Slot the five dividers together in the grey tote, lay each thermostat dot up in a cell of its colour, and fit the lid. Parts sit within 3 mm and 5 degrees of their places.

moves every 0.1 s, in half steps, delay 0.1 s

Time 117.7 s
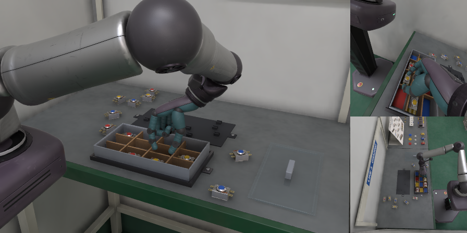C526 R496605431486594469409500542017t515525624i515570625m507544574r490540566l479539559e498524365

R614486431500498500500e504520487
R614498431e508528494
R615508429e513534504
R604520436e513538511
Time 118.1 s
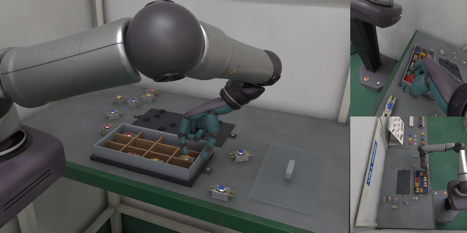C526 R515603420485594469409499542017t515525624i515570625m507544574r490540566l479539559e498526363

R581530448
R555530467
R527520481
hold
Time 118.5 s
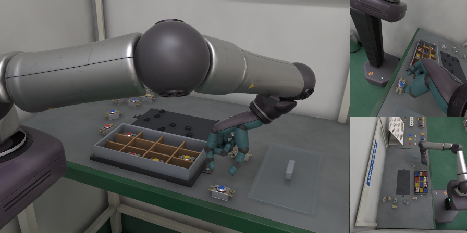C526 R528607412485594469409499542017t515525624i515570625m507544574r490540566l479539559e500532364

hold
hold
hold
R490520491500498500500
R484540484500496500500
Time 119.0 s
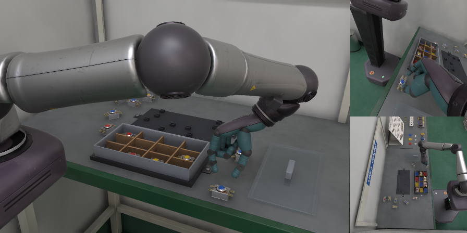C526 R529608411486594469409500541017t515525624i515570625m507544574r490540566l479539559e500533365

R484552484
R490548491
R495532496
R496520499
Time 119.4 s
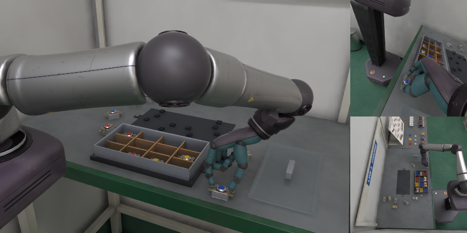C526 R527615409486594468408500540017t515525624i515570625m507544574r490540566l479539559e501535364

hold
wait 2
Rt500504500i500496500
hold
Ri501495500
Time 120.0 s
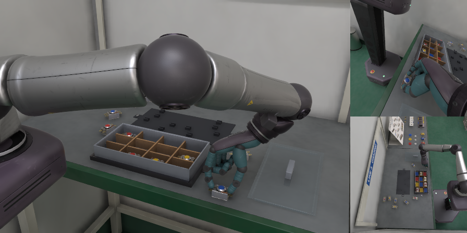C526 R527617409486594468408500540016t515526624i515569625m507544574r490540566l479539559e501536364

Rt500502500i501497500
Rt500507498i501492498m500500498r500500498l500500498
Rt500509498i501491498m500500497r500500497
Rt500509498i501491498m500500497r500500497l501500497
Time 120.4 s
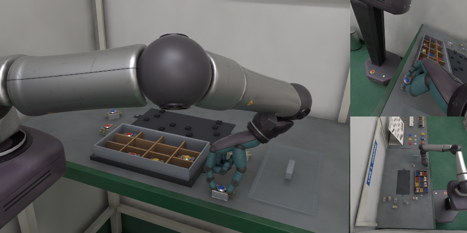C526 R527617409486594468408500540010t516529624i516564625m507544572r490540565l478539558e501536364

Rt500508498i501491498m500500497r500500497
Rt500509498i501490497m500500497r500500497l501501498
Rt500511498i501489497m500500497r500500497l500500498
Rt500512497m500500497r500500497l500500498
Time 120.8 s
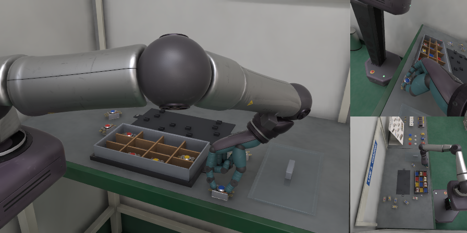C526 R527617409486594469408500540009t516530624i515564625m507544568r490540561l479540555e501536364

hold
R498502499i502488496m500500497r500501497l500501498
R498488499
R498462499e494484492
R486434512t500509497i501490497m500501498r499501499l500501498
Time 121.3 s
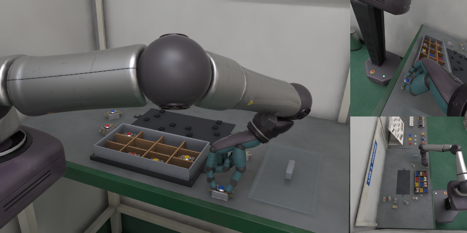C526 R527617409486594468408500540009t516530624i516564625m507544565r490541558l479540553e501536364

R463416537t500505499i500495499
R438420562t500503499i500496499r500502499l500501500
R418436585m500500501r500501500
R406456598r500500501e495466522
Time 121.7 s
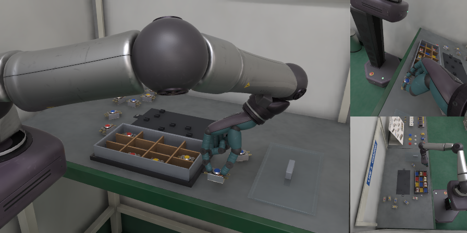C526 R523606414486594469408500540010t515530624i515564625m507545563r490542557l478541551e499529363

R400472605m500499502l501499501
R397486606500502500500
R397498606t500505499i501495499
R407512596t500507498i501494498m500501499r500501499l500501499
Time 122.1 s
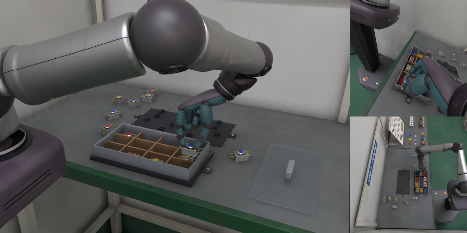C526 R506600433487594468408500540010t515529624i515564625m507544565r490542558l479541552e499524370

R423524578t500508498i501492498
R446526552t501510497i501491497e510518528
Rt501511497i501489497m500500499r500500499
R486508510t501507498i501494498l500500499
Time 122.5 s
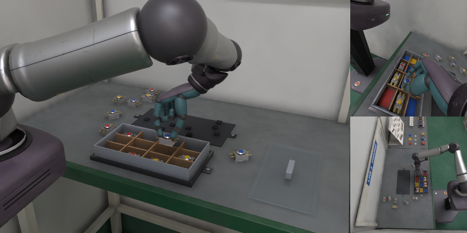C526 R495603444486594468408500540010t515530624i515564625m507545564r490543557l478542552e500524376

Rt501504499i501496499
Rm499500501l500500501
Rr500500501
R498502499m500500502l501499501
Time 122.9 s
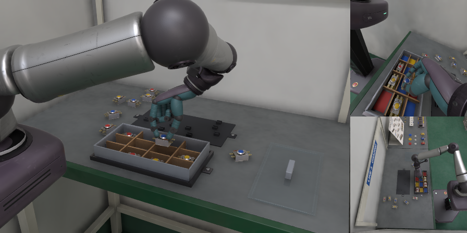C526 R494604446486594468408500540010t515530624i516564625m506545563r490543556l478542551e501526377

R498520499502502501500
R498540499502504501500
R498554499
R498556499t500503499i500496499r500500501l500500501
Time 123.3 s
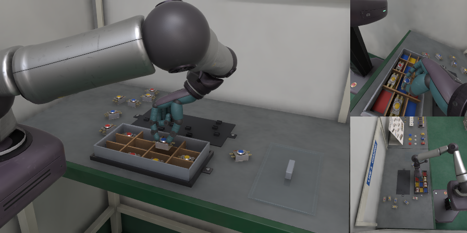C526 R494608446485594469409500541010t515530624i516564625m507545565r490543557l479541552e501527377

R498544499t500502500i500498500m500500502r500499502
R496530499t500498500i500502500m500498504r500498504l501498503
Rt500496500i500504500m499499508r500497505l500499504
Rr500499506l500499503
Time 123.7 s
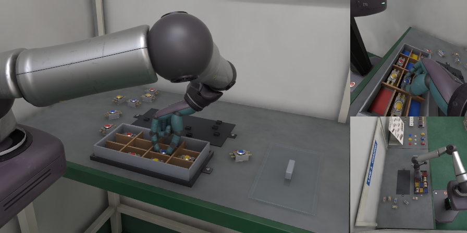C526 R494615446485594469409499542010t515529624i516565625m507543568r490541560l479540554e503531378

Rt500497501m500500505l500500502
R499500497m500500502r500500502l500500502
Rr500500501
Rl500500502
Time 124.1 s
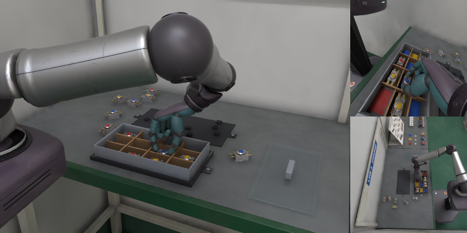C526 R494615446485594469409499542016t515525625i516568625m506543574r490540565l478539558e503532378

hold
Rl501500501
hold
Rt500500499
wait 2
R497498497
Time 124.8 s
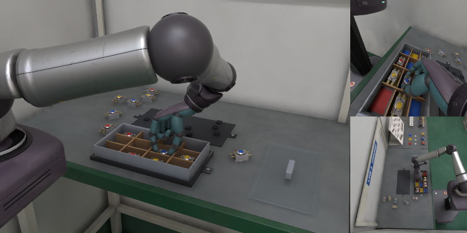C526 R494616446485594469409499542015t515526624i516568625m506543574r490540566l479539559e503532378

hold
hold
hold
hold
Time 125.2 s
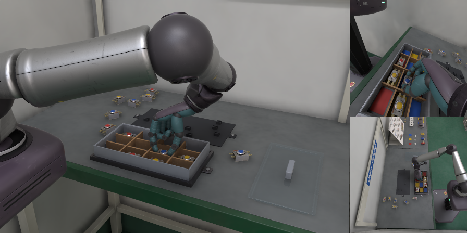C526 R494616446485594469409499542015t515525624i516568625m506543574r490540566l479539559e503532377

R498474499t500499500i500501500
R496450501500498500500
R484438510501486498500
R470444522501472498500
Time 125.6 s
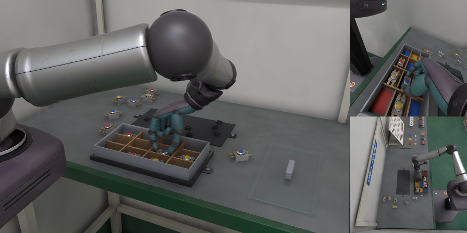C526 R493611446485594469409499541017t515525624i516569625m506543574r490540566l479539559e502528377

R458460535498460499500i499500500e500488559
R449470543498454499500e502498572
R443480547500452500500
R441484548500452500500
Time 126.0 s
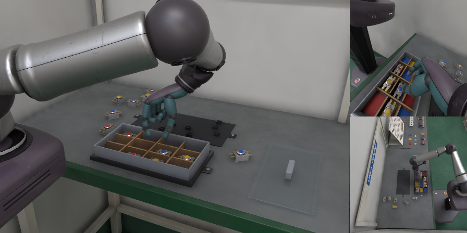C526 R487605451493594467402500521017t515525624i515569625m506543574r490540566l479539559e502527387

R441488548500452500500
R441490548500452500500
R441492546500452500500
R439494546500452500500
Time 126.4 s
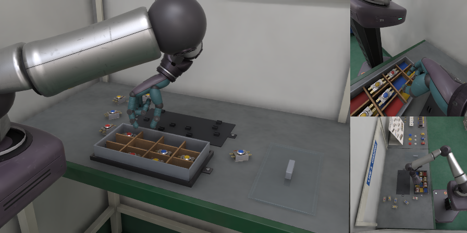C526 R480603459501594466400500497017t515525624i515569625m506543574r490540566l479539559e501527398

R439496546500452500500
R439498548500452500500e479514588
R441500548500452500500
R441500548500452500500
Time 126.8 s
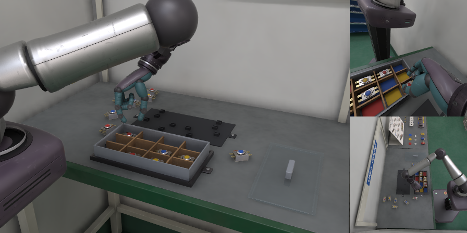C526 R469602467511594468405500468017t515525624i515569625m506543574r490540566l479539559e497528415

R441502546500452500500
R441502546500452500500
R442506545500452500500e452500585
R442508545500452500500e441488586
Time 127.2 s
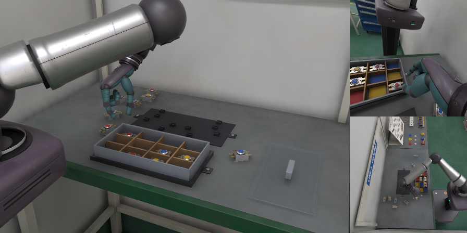C526 R462603475518594471416500446017t515525624i515569625m506543574r490540566l479539559e493529426

R442512545501452498500e433482586
R444514543501452498500e430482581
R456518534502458501500e442492565
R467522525502466501500
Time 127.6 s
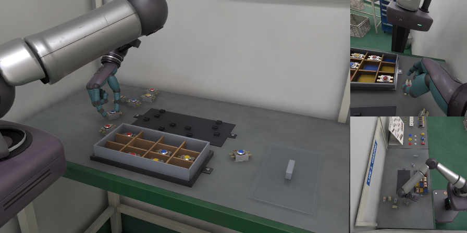C526 R452605483527594478436500423017t515525624i515569625m506543574r490540566l479539559e481527443

R481518513
R492510506500490500500
hold
hold
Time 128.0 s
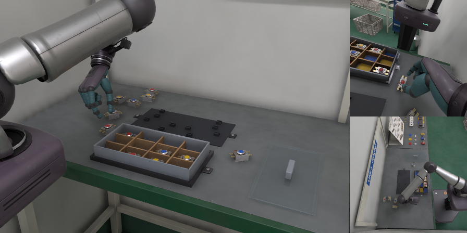C526 R449608486529594481445500416017t515525624i515569625m506543574r490540566l479539559e478528446

hold
R499498497
R501502496
R506520489500498500500
R512538483
R511548485
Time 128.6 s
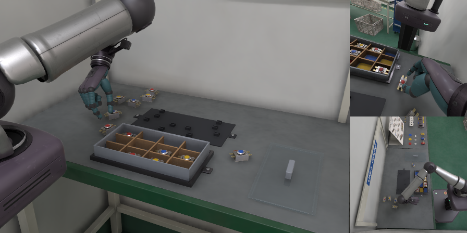C526 R449609486529594481446500416017t515525624i515569625m506543574r490540566l479539559e478529446

R507546490
R504534495
R501520496
R501508498
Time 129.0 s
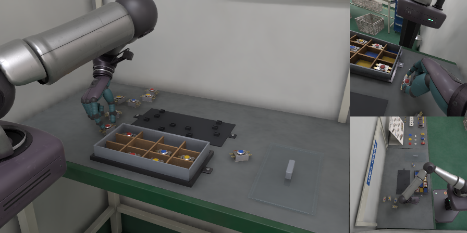C526 R450616484529594481446500416017t515525624i515569625m506543574r490540566l479539559e479531446

hold
hold
Rt500504500i501495499m500500499r500500499
Rt500506499i501493499m500500497r500500497l500500497
hold
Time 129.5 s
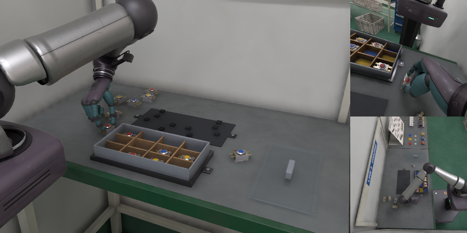C526 R450617484529594481446500416016t515525624i515568625m506543574r490540566l479539559e479532447

Rt500506499i500495499m500500497r500500497
Rt500505499i500495499m500500497r500500497l500500498
Rt500506499i501494498m500500497l500501498
Rt500507499i501493498m500500497r500501497l500501498
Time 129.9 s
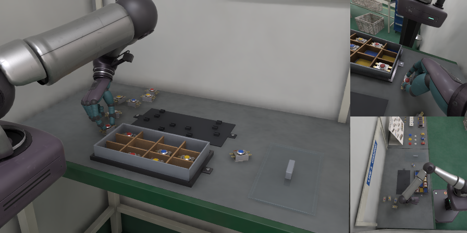C526 R450617484529594481446500416009t516530623i516565625m506543569r490540561l479540556e479532447

Rt500508498i501491498m500500497l500501498
R501496498t500509498m500500497r500501498l500501498
R501474498i501489497r499501498l500501498
R502448494m500501498l500501498e507478485
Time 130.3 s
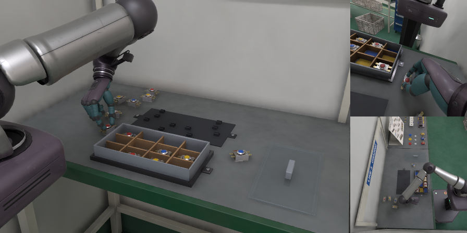C526 R450617484529594481446500416009t516530623i516564625m506543565r490541558l478541553e479531446

R514432483502514501500t501505498i501494498m500501498r500501498e519464466
R529432469503528499500t500502499i500498499m500501499r500501499
R546446454503542499500
R556458442501546498500m500500501r500500501l501499501
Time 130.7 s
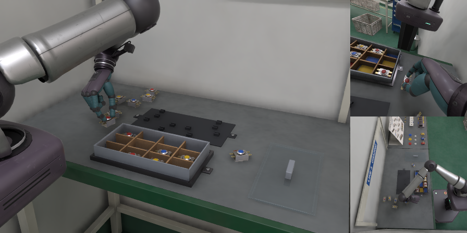C526 R452608482528594480441501419010t515529623i516564624m506544563r490542557l478542551e481527442

R564470436500548500500
R565476434500548500500t500504499i501496499
R565482433500548500500t500502500i500498500
R567484433501548498500e537480403
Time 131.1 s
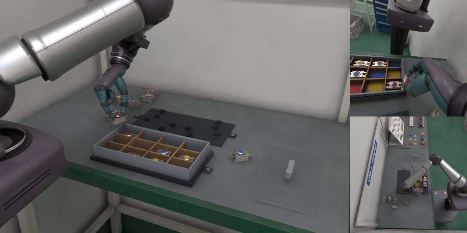C526 R463602471522594474420501440010t515529623i516564624m506544564r490542558l479541552e490519424

R568488431501548498500i500498500
R567490433501548498500m500500501
R566492431501548498500
R566494431501548498500
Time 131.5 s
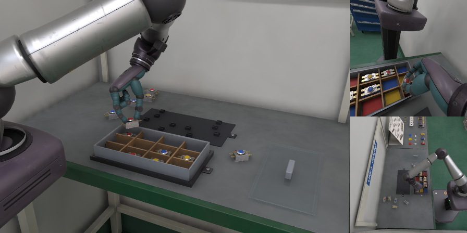C526 R472600462516594470408502460010t515529624i515564625m506544564r490542558l479541552e494517412

R566494431501548498500
R567496433501548498500
R567498433501548498500
R568500431501548498500e502494413
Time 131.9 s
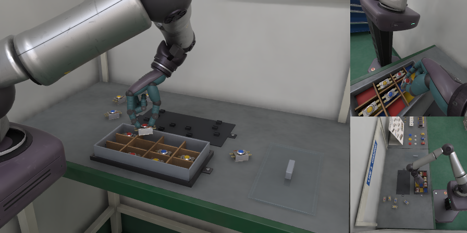C526 R484599449507594466401503490010t515529624i515564625m506544565r490542558l479541552e496513393

R566502431501548498500e502500415
R566504431499548497500
R566508431499546497500
R563512434499546497500
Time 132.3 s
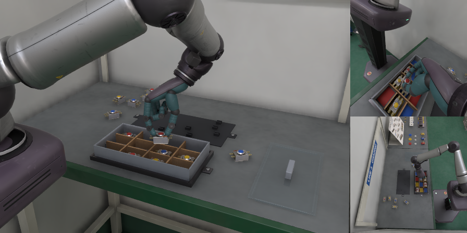C526 R495600438498594466401504517010t515529624i515564625m506544565r490542558l479541552e496513380

R554518444501540498500
R539522458501534498500
R523516474
hold
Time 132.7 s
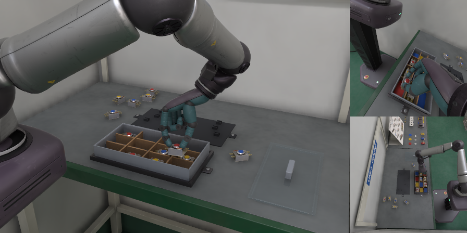C526 R503603430492594467407505536010t515529624i515564625m506544565r490542558l479541552e495513373

R502502494
R499500497
hold
hold
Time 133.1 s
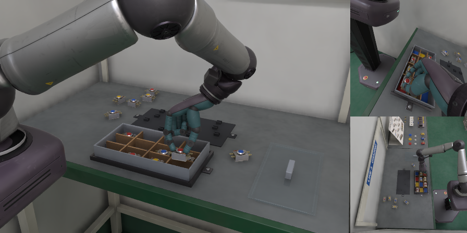C526 R504604429491594467409505540010t515529624i515564625m506544565r490542558l479541552e495514372

R496520499500504500500
R496540499
R494556498500504500500
R496556499
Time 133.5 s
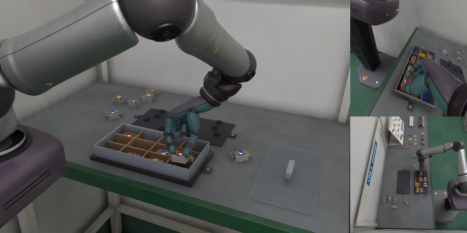C526 R504608429490594467409505541010t515529624i515564625m506544565r490542558l479541552e496517372

R496544499t500501500i500499500m500500502r500500502l500500502
R498530499t500498500i500502500m500498504l500499504
Rt500496501i500504501m500499507r500500505l500499503
R498506499r500499503l501498504
